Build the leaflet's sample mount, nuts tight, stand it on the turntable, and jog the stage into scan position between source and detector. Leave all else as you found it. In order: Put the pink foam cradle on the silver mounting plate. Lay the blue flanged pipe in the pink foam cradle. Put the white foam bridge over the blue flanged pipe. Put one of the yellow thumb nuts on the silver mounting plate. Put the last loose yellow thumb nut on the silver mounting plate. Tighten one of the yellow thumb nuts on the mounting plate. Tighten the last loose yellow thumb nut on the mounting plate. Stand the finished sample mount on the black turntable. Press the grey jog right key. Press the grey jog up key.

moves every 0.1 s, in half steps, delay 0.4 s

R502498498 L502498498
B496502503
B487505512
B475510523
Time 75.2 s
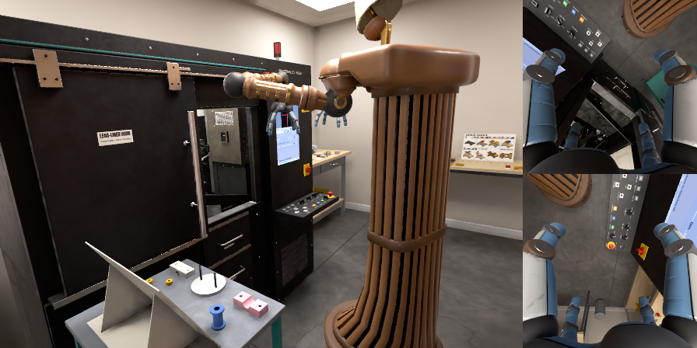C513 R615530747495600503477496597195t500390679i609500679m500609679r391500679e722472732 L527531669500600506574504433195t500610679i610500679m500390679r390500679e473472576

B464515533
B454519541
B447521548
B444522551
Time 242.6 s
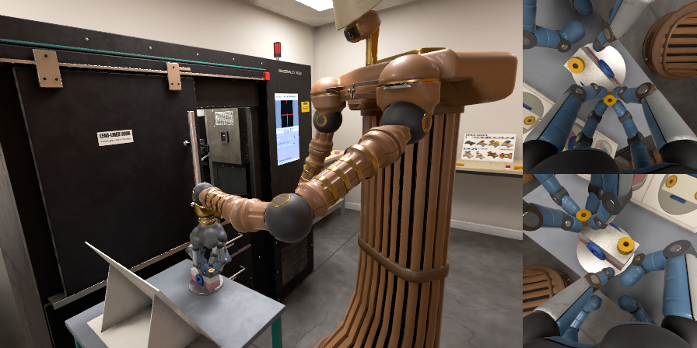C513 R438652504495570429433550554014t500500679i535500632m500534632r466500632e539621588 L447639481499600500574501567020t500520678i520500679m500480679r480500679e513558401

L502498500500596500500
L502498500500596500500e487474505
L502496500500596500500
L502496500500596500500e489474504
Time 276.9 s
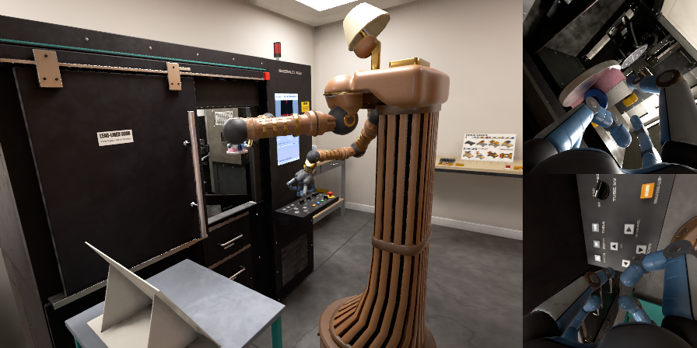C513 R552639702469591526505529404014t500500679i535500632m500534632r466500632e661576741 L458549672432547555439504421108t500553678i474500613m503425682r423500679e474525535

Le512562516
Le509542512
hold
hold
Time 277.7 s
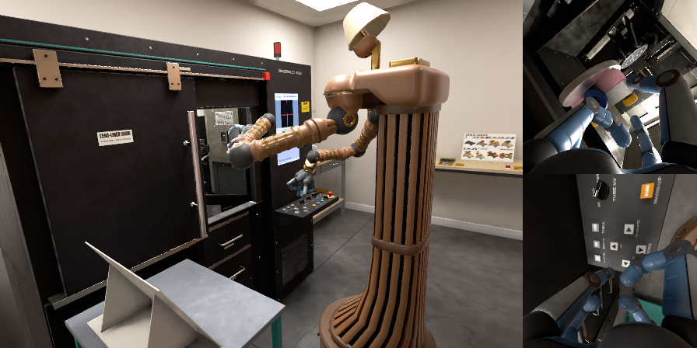C513 R552639702469591526505529404014t500500679i535500632m500534632r466500632e661576741 L458549672431547555439504421108t500553678i474500613m503425682r423500679e478545538

L412496527502492500500
L402496531502490500500e493486532
L402496531500490500500e492482537
L402494529500490502500e492484541
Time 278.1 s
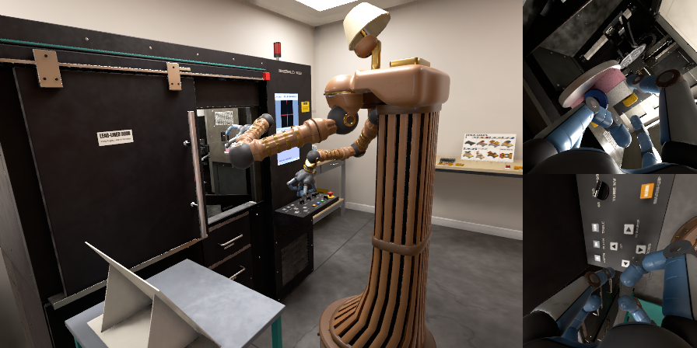C513 R552639702469591526505529404014t500500679i535500632m500534632r466500632e661576741 L450549675430547554441503420108t500553678i474500613m503425682r423500679e477544540

L402492529502490502500e494486546
L400492530502490502500e495484550
L400494530502492502500e496482556
L404496529502492502500e497482562
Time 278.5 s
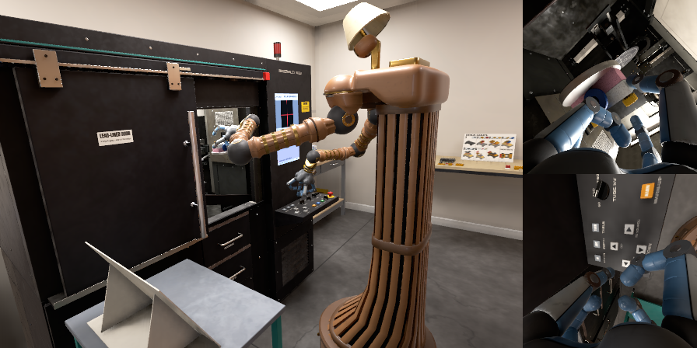C513 R552640702469591526505529404014t500500679i535500632m500534632r466500632e661576741 L428549682427548548447504416108t500553678i474500613m503425682r423500679e476541548

L412494527502490502500e499482564
L425498524
L437502522501496504500
L443506521
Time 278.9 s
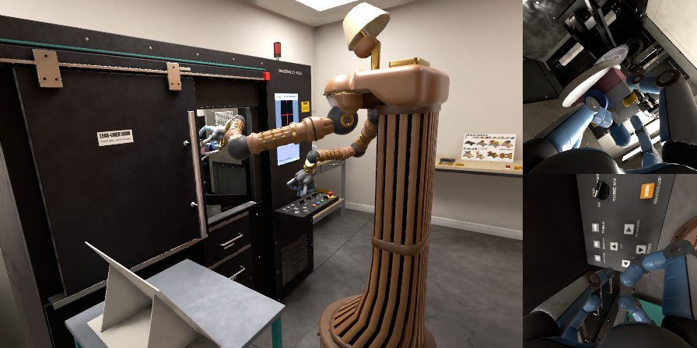C513 R552639702469591526505529404014t500500679i535500632m500534632r466500632e661576741 L402549690423548543454504412108t500553678i474500613m503425682r423500679e475537559

L447508522
L455510518
L465508516
L479502509
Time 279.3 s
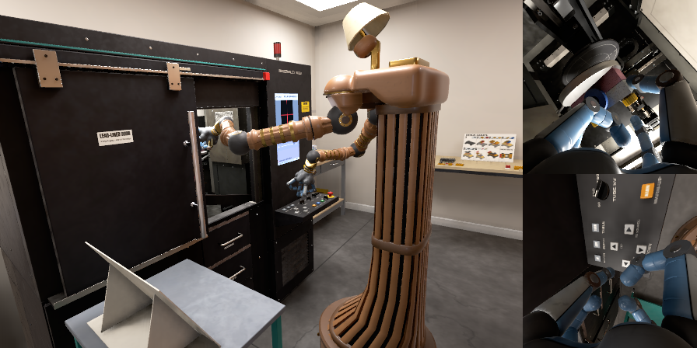C513 R552640702469591526505529404014t500500679i535500632m500534632r466500632e661576741 L388551695421547540457504410108t500553678i474500613m503425682r423500679e475534570

L495496503
hold
L503494497
hold
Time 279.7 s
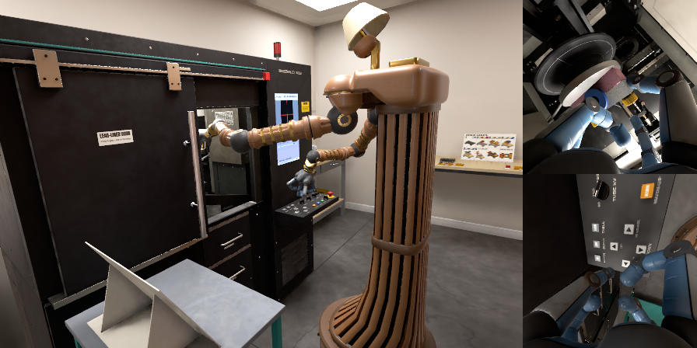C513 R552640702469591526505529404014t500500679i535500632m500534632r466500632e661576741 L378554700421547539457503410108t500553678i474500613m503425682r423500679e476534577

hold
hold
hold
hold
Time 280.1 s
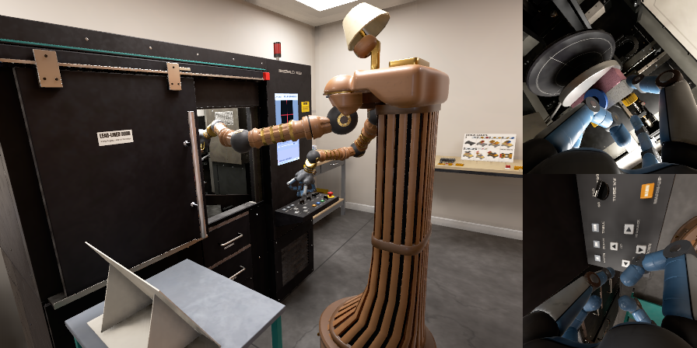C513 R552639702468591526505529404014t500500679i535500632m500534632r466500632e661576741 L377554700421547540457504410108t500553678i474500613m503425682r423500679e476534577

L509504494
L513514493502500500500e500504500
L511518494e500506502
L507512496e502510510
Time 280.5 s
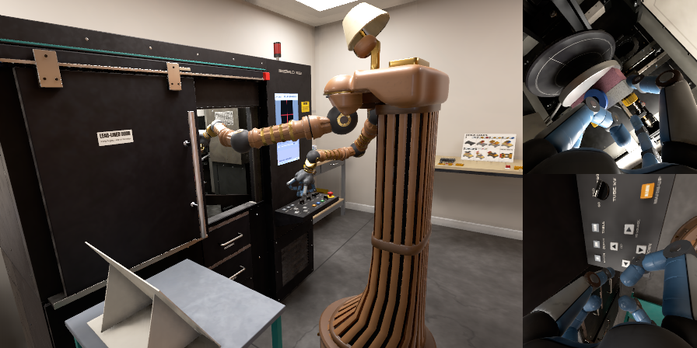C513 R552640702469591526505529404014t500500679i535500632m500534632r466500632e661576741 L377554700421547540457504410108t500553678i474500613m503425682r423500679e476534577

L506510499
L504506499
L504506499
L506504499
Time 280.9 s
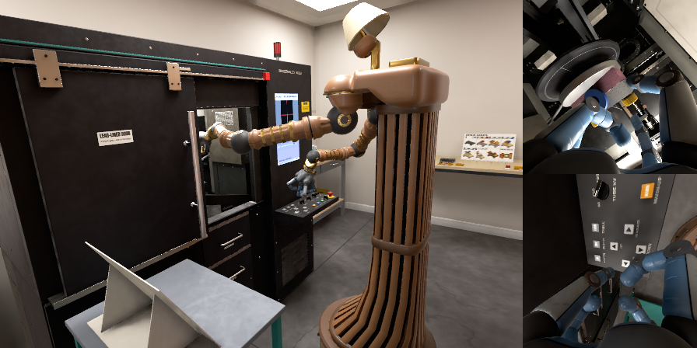C513 R552640702469591526505529404014t500500679i535500632m500534632r466500632e661576741 L379559699421547540457504410108t500553678i474500613m503425682r423500679e476536575

L506502499
L503502497500500500500
hold
hold
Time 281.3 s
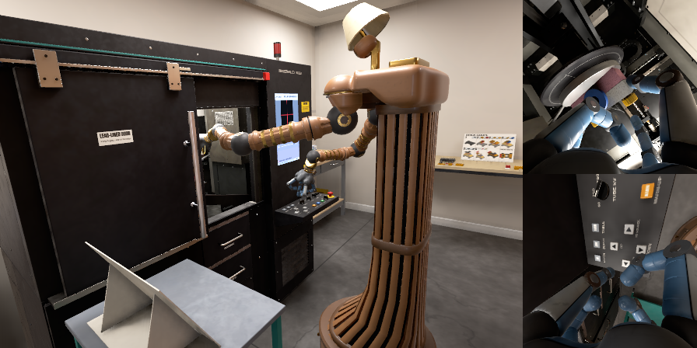C513 R552640702469591526505529404014t500500679i535500632m500534632r466500632e661576741 L379561699421547540457504410108t500553678i474500613m503425682r423500679e477537575

Lt500515500m501500500
Lt500526501
Lt500526501
L502500498t500526498m500501500
Lt500517499
